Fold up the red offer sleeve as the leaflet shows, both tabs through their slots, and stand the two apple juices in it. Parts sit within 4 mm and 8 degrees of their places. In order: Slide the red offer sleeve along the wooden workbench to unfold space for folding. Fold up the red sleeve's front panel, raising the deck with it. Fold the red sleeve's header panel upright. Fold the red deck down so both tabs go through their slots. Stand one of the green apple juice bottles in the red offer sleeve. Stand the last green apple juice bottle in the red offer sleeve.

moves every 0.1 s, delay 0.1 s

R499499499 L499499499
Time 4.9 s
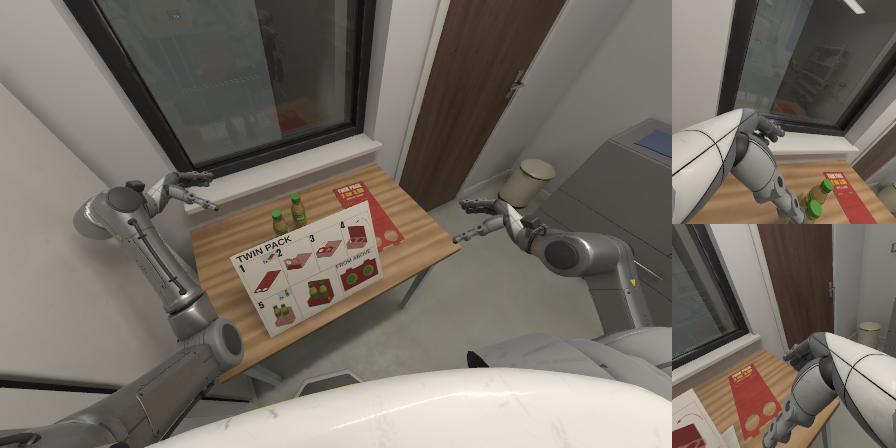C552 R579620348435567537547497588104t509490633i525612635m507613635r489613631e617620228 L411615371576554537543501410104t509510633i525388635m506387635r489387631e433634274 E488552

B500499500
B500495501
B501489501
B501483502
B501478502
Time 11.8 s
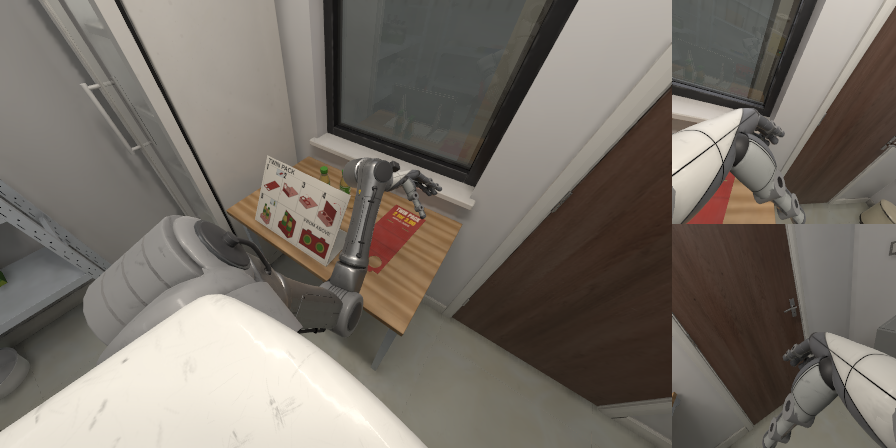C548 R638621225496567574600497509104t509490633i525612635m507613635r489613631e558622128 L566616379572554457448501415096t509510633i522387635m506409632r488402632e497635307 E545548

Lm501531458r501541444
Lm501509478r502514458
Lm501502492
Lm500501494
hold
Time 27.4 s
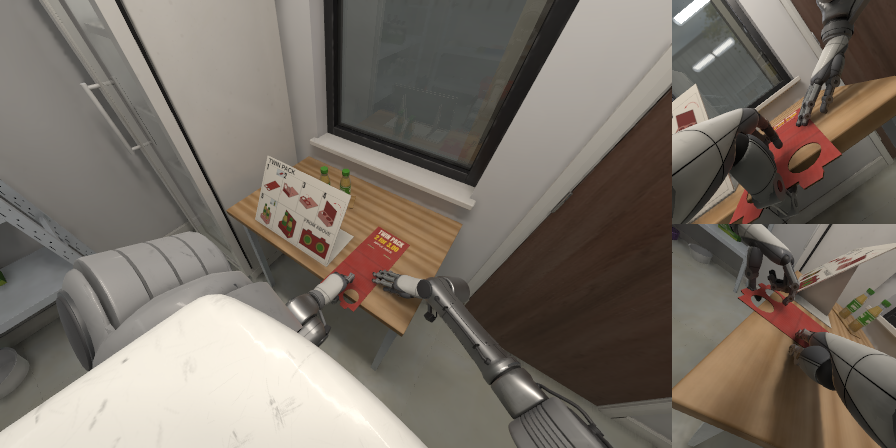C548 R554704344498600502426497567041t531605600i529656604m505670605r481658604e582622247 L507695352534587537442550436035t514485626i516414626m507453580r490457571e427639250 E545548

R499503498 L503472503498500502500
Rm499494507r499499501 L507466507498500502500
Rm500494507 L512461513498500502500t500499499
Rm500493507 L518461520497500503500
Rm500493507r500499500 L523464525497500503500e498508549
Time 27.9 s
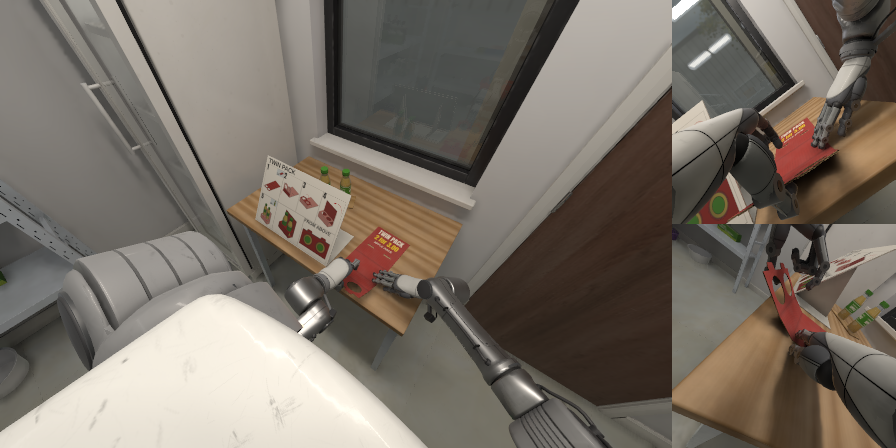C548 R554704344498600503426496567040t530605601i529655604m504668608r480657605e582622247 L512678357530589533440545434036t514485625i516414626m507453580r490457571e426641258 E545548

R501504498m500494505 L527470530e501508558
Rm500493507r500500499 L529478533499500501500t500498500
Rm500493506r501500500 L531487534t500498500
Rr501499502 L533495535t500498500
Rm500493506 L531507533t500498500
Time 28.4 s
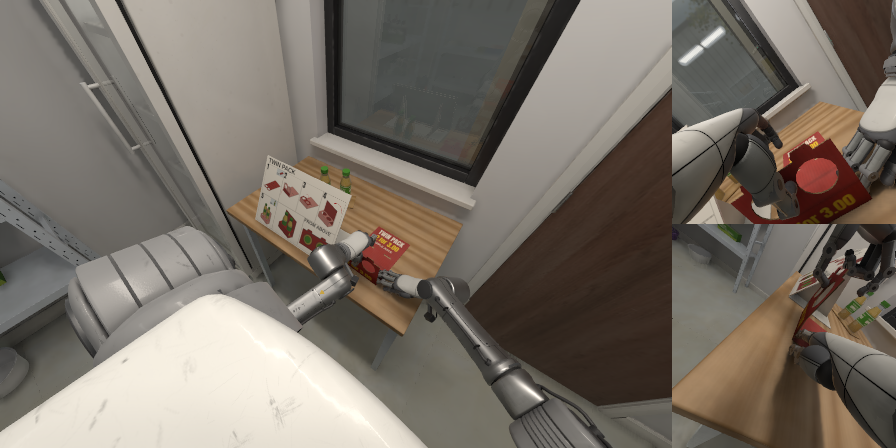C548 R554704344498600503426497567041t531605601i527655604m505668606r481656605e582622247 L528669374528591531439542432035t514485625i516414626m507453580r490457571e434645284 E545548

Rm499491509r500500501 L527517529
Rm498491510 L519525520t500497500e522502517
Rt500499501m497490511r499500500 L512528512e515501509
Ri505500500m496490512r499499501 L505526504
Ri506500500r499499501 L501521500
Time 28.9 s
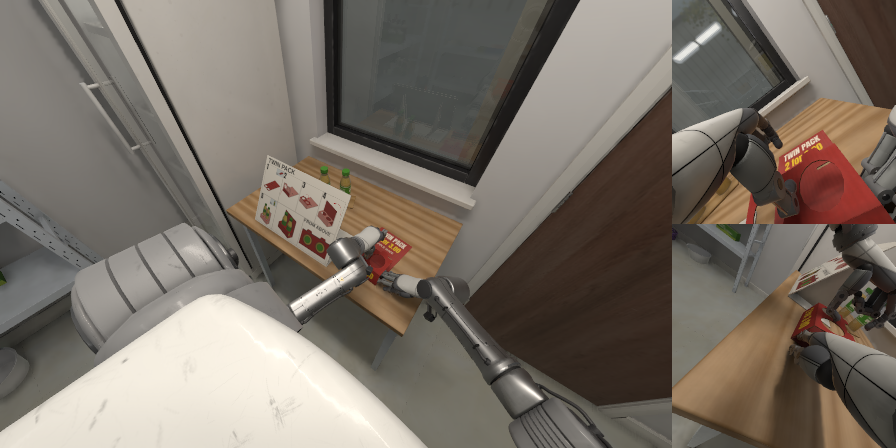C548 R554704344498600502427497568040t531605601i525655605m507668606r482658604e582622247 L536681384528591531439542432033t514483625i516414626m507453580r490457571e444646291 E545548

Rm496489512r498500499 L500512498
Ri507500499m496489512r499500499 L499502498
Ri508500499m496487514r499499500 L496489495
Ri508499500r499499501 L494475492t500500498i500502498
Ri506499500m496487514 L492460491499500501500t501498497i501505497
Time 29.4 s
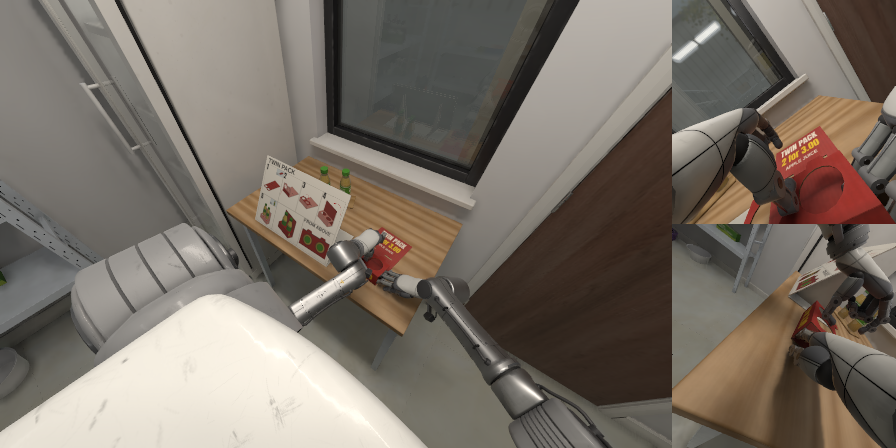C548 R554704344498600503426497567040t530605601i530655604m505668607r480657605e582622247 L535678383528591531439542432031t514481624i516415626m507453580r490457571e442646291 E545548

Ri504500500m496489512r500500501 L494453493496500504500i501505498
Ri503501499m496488513 L504455501492500507500i500505499
Ri501501500m497487514r501500500 L517463512488501510500t500498500i500505500
Ri500499501 L530479524487501511500t500497501
Ri498499501m498486514 L538495531488500511500t500497500
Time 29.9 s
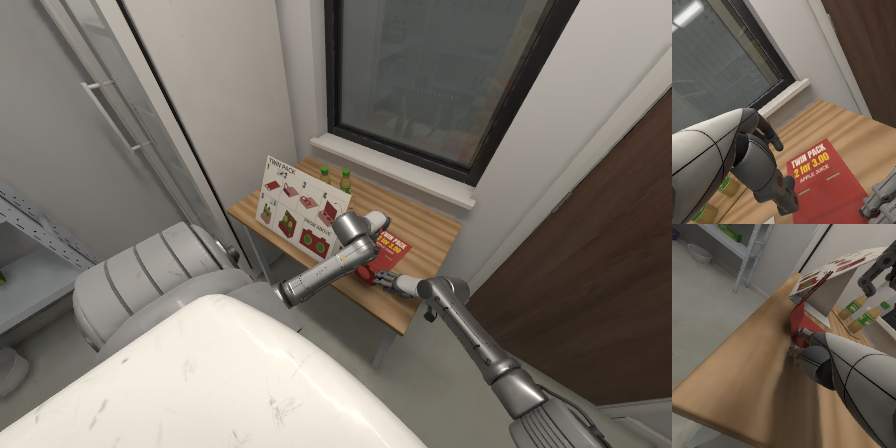C548 R554703344498600503426496567040t530604601i533655604m503667608r481656605e582622247 L540660386516597516435522428024t515478622i517423624m507453580r490457571e447641312 E545548

Ri496500500m498487513 L541508533489500511500t500497500i500501500
Rm498487513 L541516531489500511500i501503499
Rm498486514 L537526525490500509500t500494499i501508498m500500497r500499498
L532534520492500508500t500499500i500501500m500499500r500499500
L527539515493500507500i499497501m500500501r500500501
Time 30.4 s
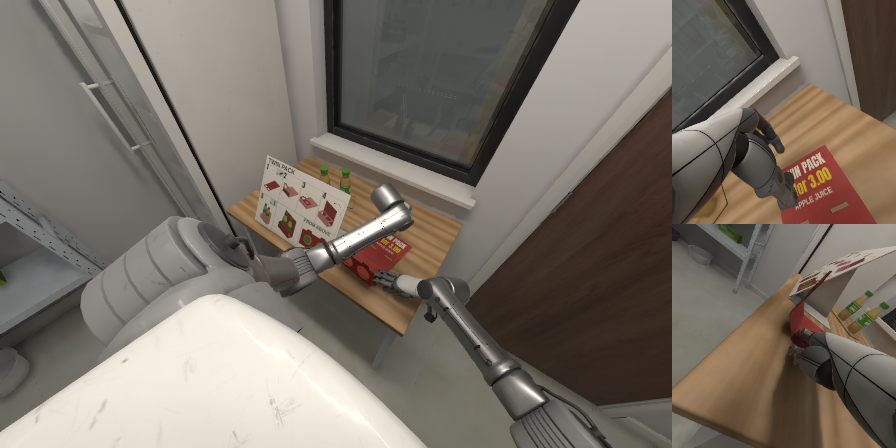C548 R553703344497600503426496567040t530604601i529655604m504667609r481656605e582622246 L559672400497600496433495426016t516473622i518428623m507453579r490456570e474630331 E545548

Rm499485514 L523539511494500506500
L519535508495500505500
L515527506497500503500
Rm499485514 L508516502499500501500
L502506500500500500500
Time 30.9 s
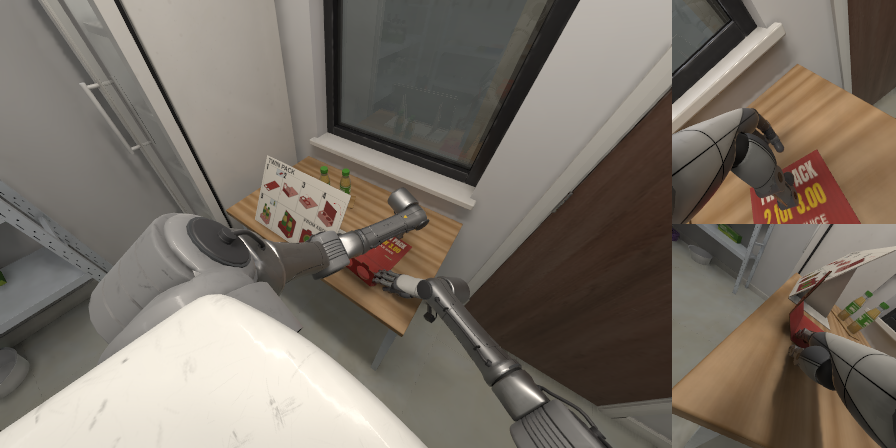C548 R553703344497600503426496567040t530604601i529655604m504666609r481656605e581622246 L568687405488598487434482427020t516475622i517424624m507453580r490457572e491622335 E545548

hold
Rm499485515
hold
hold
hold
L501500499
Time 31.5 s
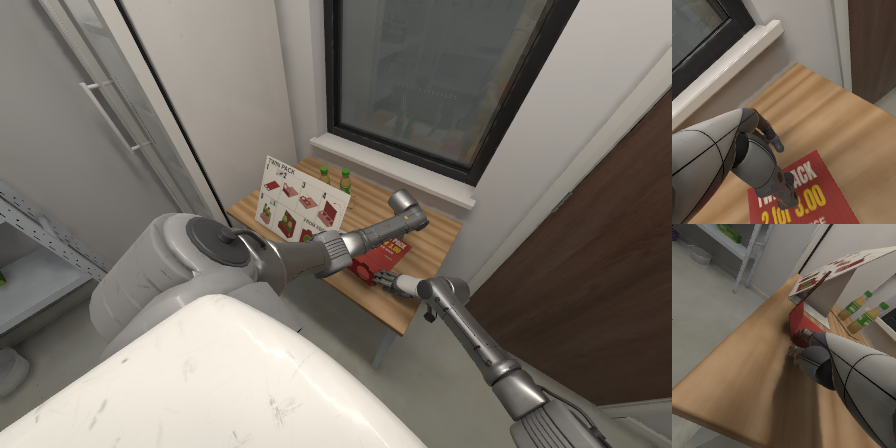C548 R553703344497600503426496567040t530604601i529655604m504666609r481656605e582622246 L568688405489599487434483427020t516475622i517424624m507453580r490457572e491622335 E545548

Rm500484515
hold
hold
L502509495500503500500
Rm499484515 L504518491500506501500
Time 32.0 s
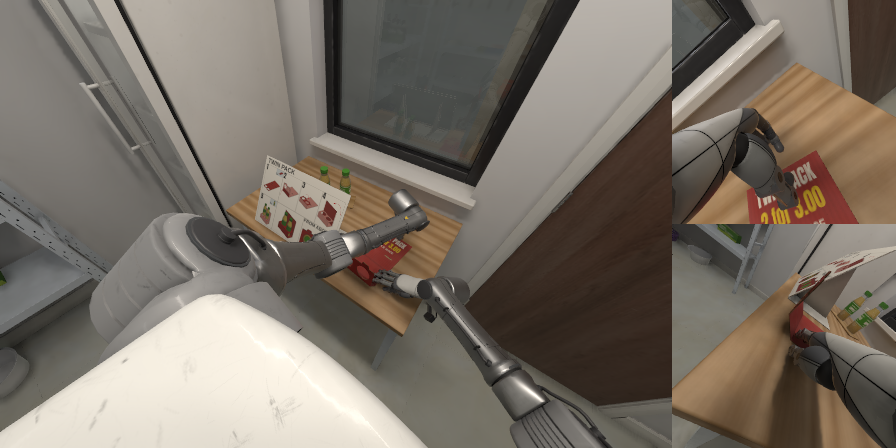C548 R553703344497600503426496567040t530604601i529655604m505666610r481656605e582622246 L568689404489599487432483428020t516475622i517424624m507453580r490457572e492622335 E545548

L503519492
L500515496
L498510497
L497506497
L497502496
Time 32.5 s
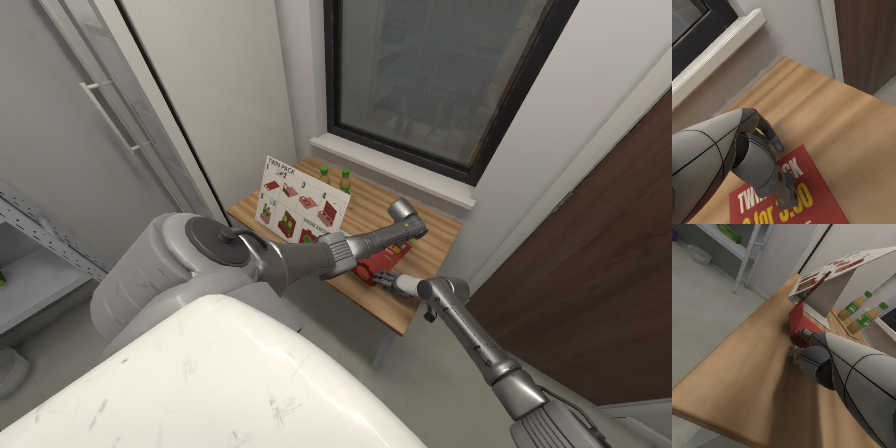C548 R553703344497600503426496567040t530604601i529655604m505666610r481656605e582622246 L569697402488598488430482431020t516475622i517424623m507453580r490457572e494622334 E545548

L495501494
Rm500484515 L494501493500500500500
L494500494
L494500494
L495501495
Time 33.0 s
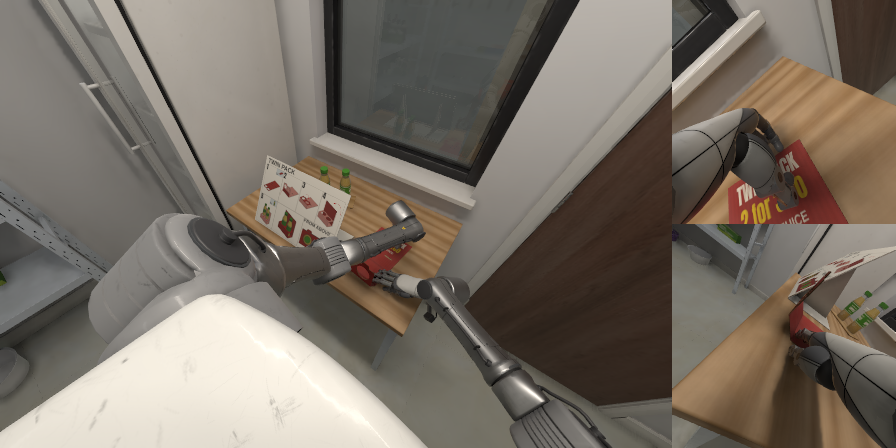C548 R553703344497600503426496567040t530604601i529655604m505666610r481656605e582622246 L567697400488599488430483431022t516475622i517421624m507453580r490457572e490625332 E545548

L496501496
L496500497i501505499
L497500498i501507499
L498498499i501508499
L499495499501500499500i501509499
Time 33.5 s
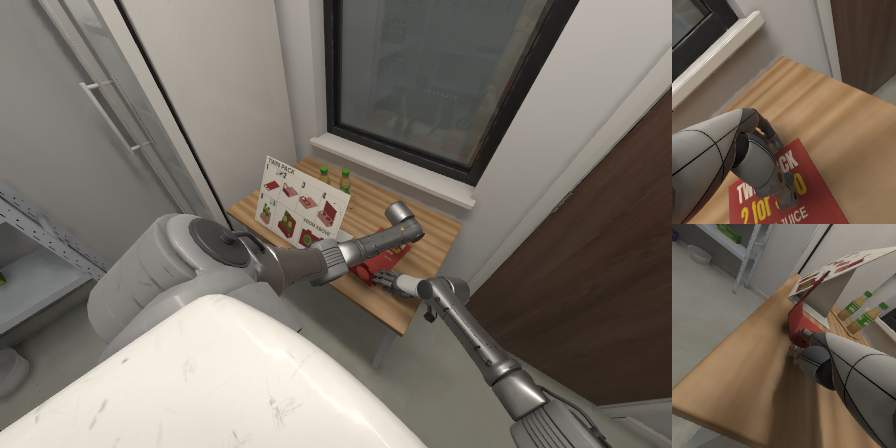C548 R553703344497600504426496567040t530604601i529655604m507666610r481656605e582622246 L566696399488599488430483431022t516475622i517421624m507453580r490457572e489625332 E545548

Rm497484515 L499492498503500497500i501508498
L497489497504500496500i501508498
Rm496483515 L496485496505500495500
L495482495505500494500
Rm495484514 L494481493506500494500i501508497
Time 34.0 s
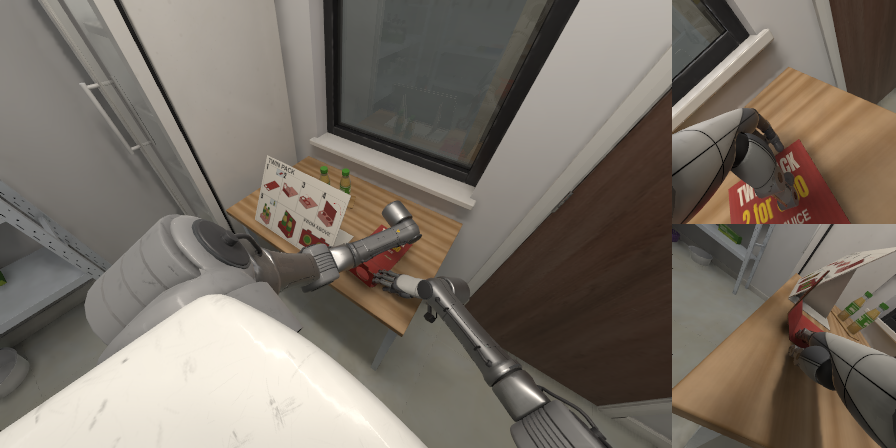C548 R553703344497600504426495567039t530604601i529655604m507665610r481656605e582622246 L566690399496600496429494430021t516475622i517422624m507453580r490457572e481630329 E545548

Rm495484514 L493480492506500494500
L492480491506500494500
Rm495483515 L491481491506499493500e477510490
L490482490507499493500i502509497
Rm494483515 L489483489507500493500
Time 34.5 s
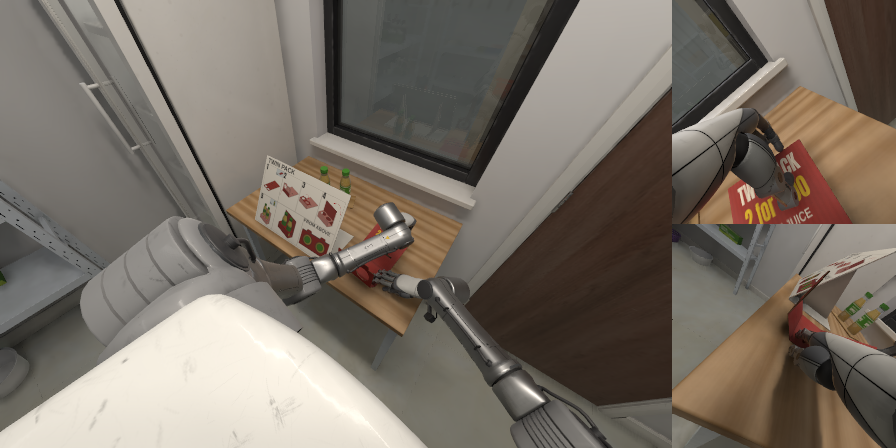C548 R553703344497600504425495566039t530604601i529655604m506665610r481656605e582622246 L563679396508599508429512430021t516475622i517423624m507453580r490457572e469636323 E545548

L488484488507500493500i501509497
L487486487506500493500
L487487486506500494500i501509498
Rm494483515 L488490487506500495500i501510498
L490492489504500495500
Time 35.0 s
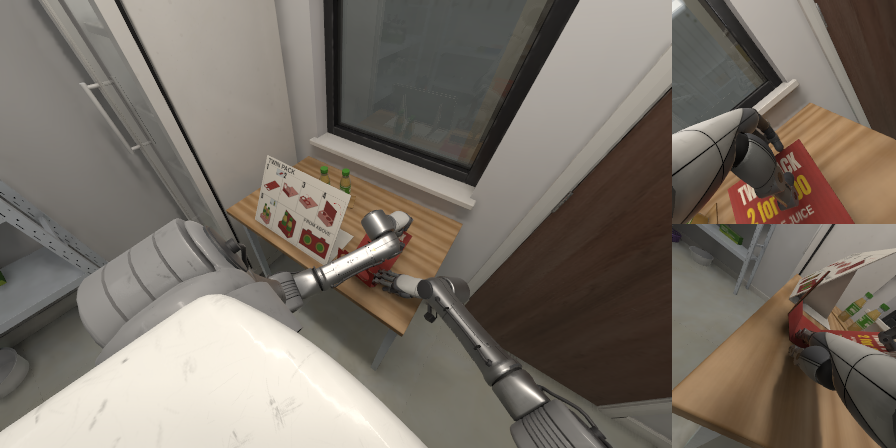C548 R553703344497600504425495566039t530604601i529655604m506665610r481656605e582622246 L558670391521596521432529433021t516475622i517422624m507453580r490457572e459641314 E545548

Rm494483516 L495493495
Rm494483516 L502494502499500501500t499502500i501508497
Rm494483515 L510498510494500507500t500503500i501506498
Rm494484515 L516502515489500511500i500502499
Rm494484514 L519509518487500513500i499494501
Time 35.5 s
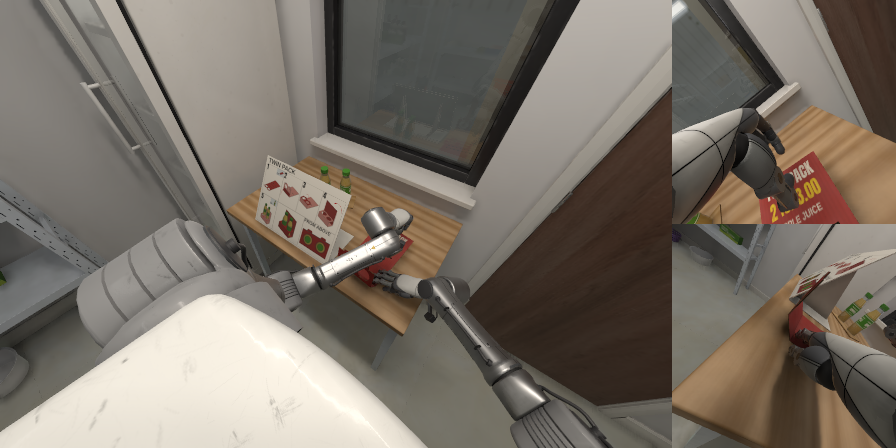C548 R553703344497600504425495566039t530604601i529655604m505665611r481656605e582622247 L560669394515598514430521432020t515477622i518429622m507453580r490457572e464638321 E545548

L519516517486500514500i499492502
Rm494484514 L516520516487500514500
Rm494485514 L513520513488500513500i499497501
L508512507493500508500
Li500499500
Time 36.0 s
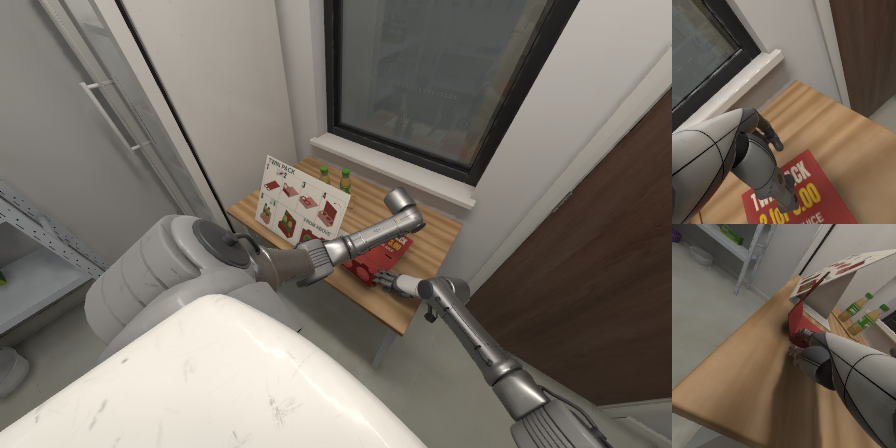C548 R553703344497600504425495566040t530604601i529655604m505665610r481656605e582622246 L567678400493599493429490431024t515478622i517421624m507453580r490457572e482626334 E545548

L500499499500499500500
L499499499
Rm494485514
hold
hold
L500509501497500503500
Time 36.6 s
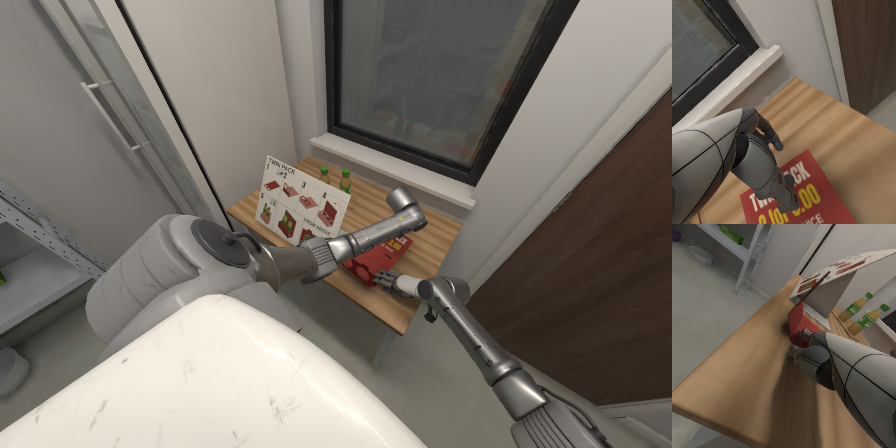C548 R553703344497600504425495566040t530604601i529655604m505665610r481656605e582622246 L567678400493599493429489430025t515478622i517421624m507453580r490457572e482626334 E545548

L499519502494500506500
Rm494485513 L497522502492500508500
L496519501493499507500
L491514497496499504500
L486508492499500502500t500498500i500502500
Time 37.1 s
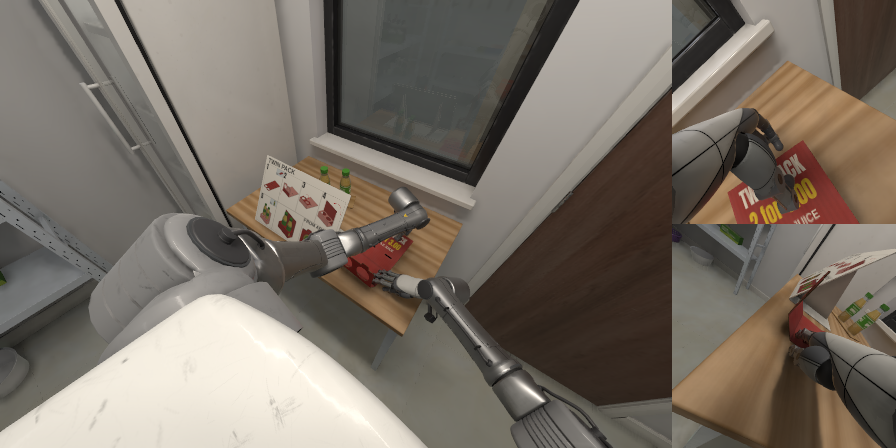C548 R553703344497600504425495566039t530604601i529655604m505665610r481656605e582622246 L565688401482597482432474431025t515478622i517421624m507453580r490457572e489622336 E545548

L483496491501500500500t500499500i500501500
L483484491502500498500t500496499i500504499m500500499r500500499
Rm494485514 L484474492503500497500t500499500i500501500m500499500r499500500
L483468491503500496500t501496500i501504500m500499500
L479465487504500496500t501494500i500500501m500500501
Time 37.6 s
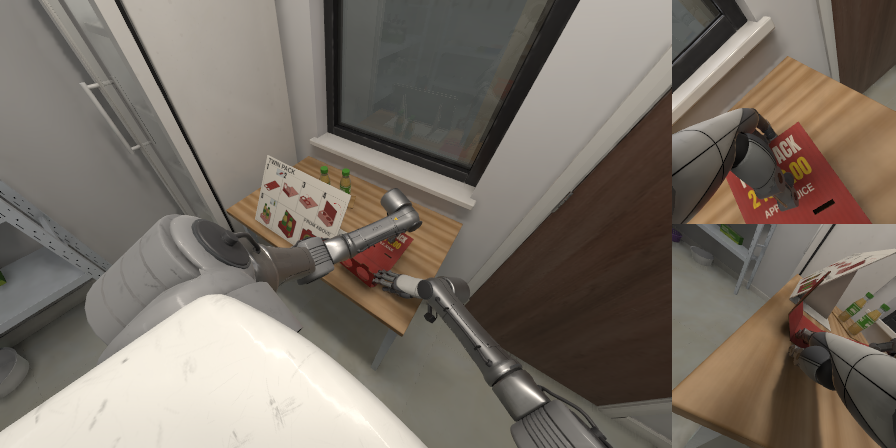C548 R553703344497600504425496566039t530604601i529655604m504665610r481656605e582622246 L557681397485598485431479431021t516475622i517422624m507453580r489457571e476629333 E545548

Rm495485514 L473465484505500495500t502491500i500500499
L470468480505500495500t499500500i500504498m500501500r501500499
L468473478505500495500t500500499i501508497m500500497r501499497
L469480478504500495500t499498499i501511497m500500496r500500497
Rm497485515 L472486479504500496500t500496499i501508498m500500497r500500497
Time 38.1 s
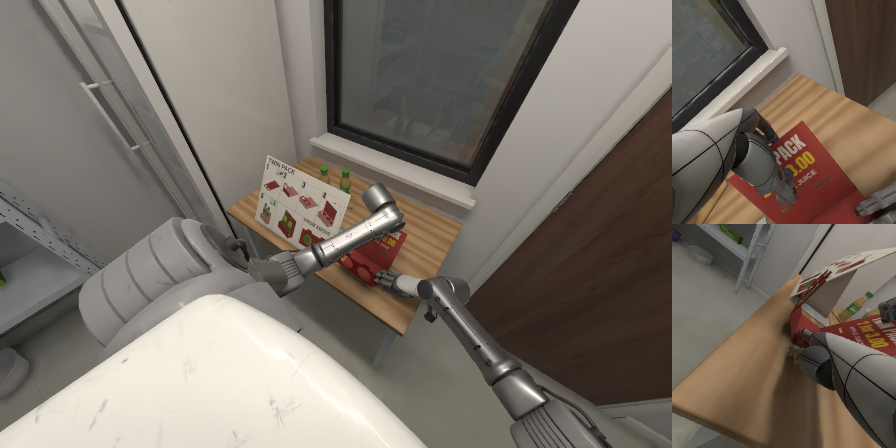C548 R553703344497600503425496566040t530604601i529655604m503666610r481656605e582622246 L543665388495600495430493429015t516470621i517425623m507453578r489456569e455636324 E545548

Rm498485515 L476491482503500497500t500495499i501507499m500500497r500500497
L481494486502500497500t500495499i501506499m500500497r500500497
Rm498485514 L489497492t500495499m500500497r500500497
Rm498486514 Lt500495500i501504500m500500497r500499497
Rm499486514 Lt500496500i501504500m500500497r500499497
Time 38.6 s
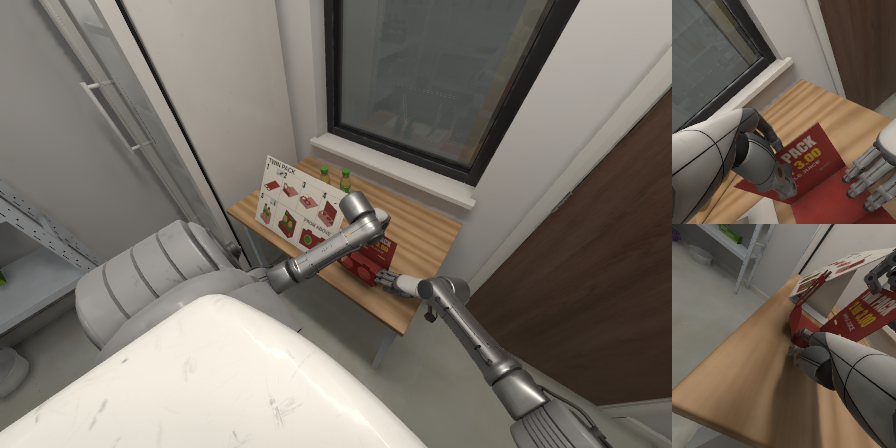C548 R554703344497600504426496567040t530604601i529655604m503666610r481656605e582622247 L533661382501600500430500429002t518463620i519435621m507453573r489456565e446638318 E545548

Lt500499501i500502501m500500497r500499497
Rm499487513 Lt500498500i500503500m500499497
L500499499501500500500t500498499i500502499r500499498
Rm498487513 Lt500495499i501505499m500499498r500499499
Rm498487512 Lt500496500m500499499r500499499
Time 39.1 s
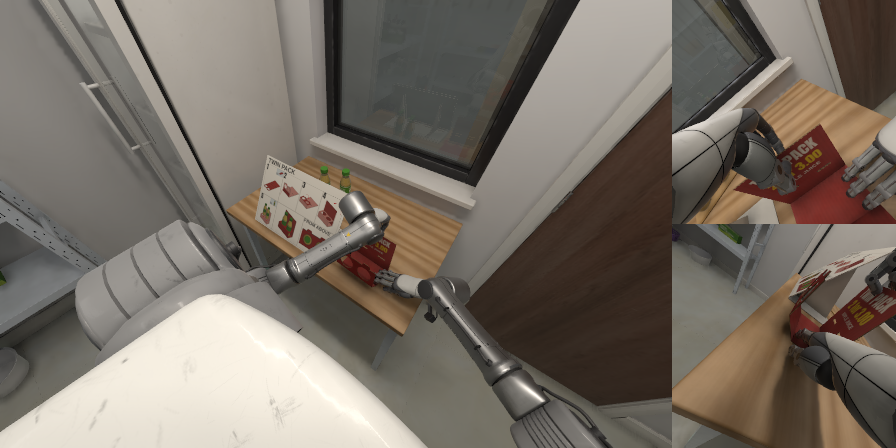C548 R554703344497600503426496567040t530604601i529655604m504666610r481656605e582622246 L533661382500600500430500429000t518459620i519439621m507452569r489455561e446638318 E545548

Li500504499
Rm498486513 Lt500497500i500504499
Rm499485514 Lt500496499
Lt500496499i501505499
Rm499485514 Lt500496499
Rm499485514 L500500499t500496499
Lt500495499i501505498
Lt500495498
Lt500495498i501506497
L500501499t500495498
Rm499485515 L501502500
L502503501
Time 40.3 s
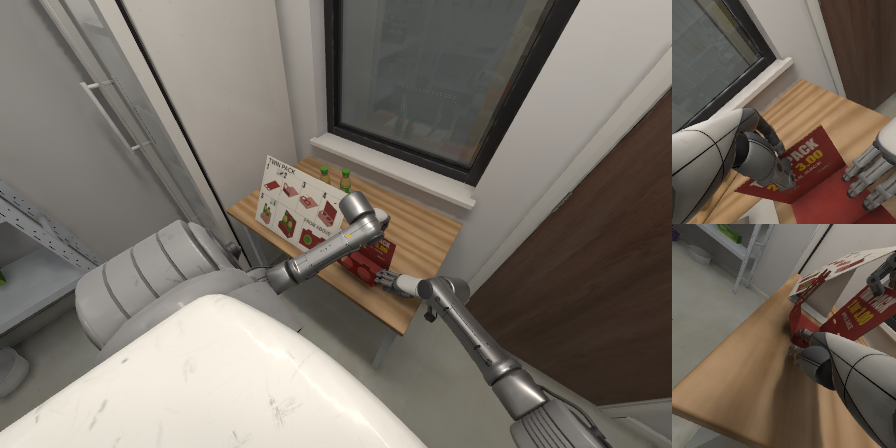C548 R553703344497600503426496567040t530604601i529655604m504666610r481656605e582622246 L533661382500600500430500429000t519456621i520442622m507451568r489454560e446638318 E545548

R502503497 L502503501
R501493498496500497500m499484515 L501503500
R501482498m499485514
R507476494497499497500m500487511
R512477487m500495504
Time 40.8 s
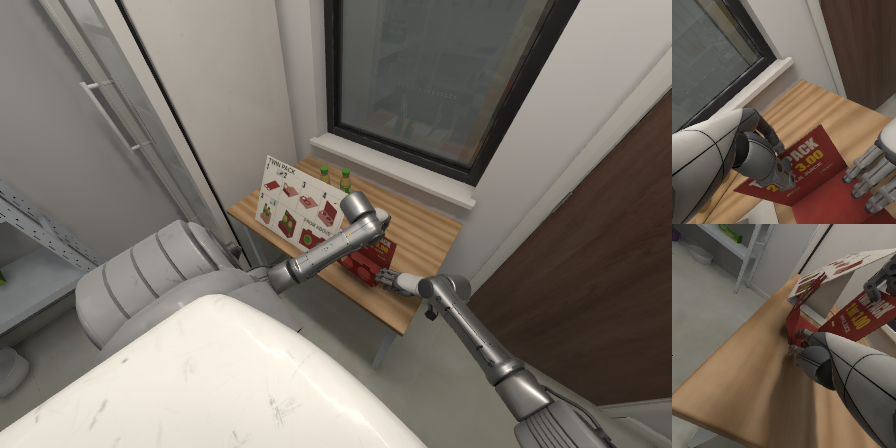C548 R554698343499600501426498567033t530604601i529655604m504653622r481656605e586621244 L534661382500600500430500429000t519456621i520442622m507451568r489454560e446638318 E545548

R519483478m501510491
R520489472499501500500m501513488
R508489470497506503500 Lt500494498i500505499
R491486470496511506500m500506494
R478482470495514507500
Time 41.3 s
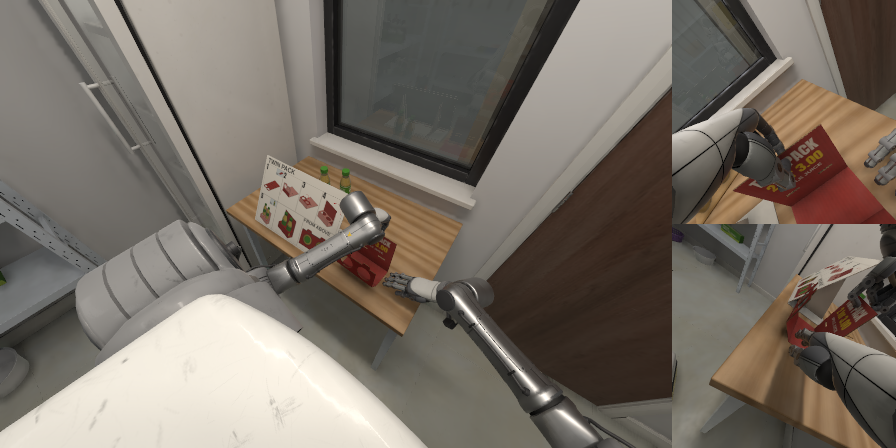C548 R560690331497600499429499571038t530604601i529655604m505663613r481656605e595624229 L533661382500600500430500429000t519456621i520442622m507451568r489454560e446638318 E545548

R471481470495516507500
R469480470495516507500
R468480470495516507500
R469480470495515507500
R469482472495515507500
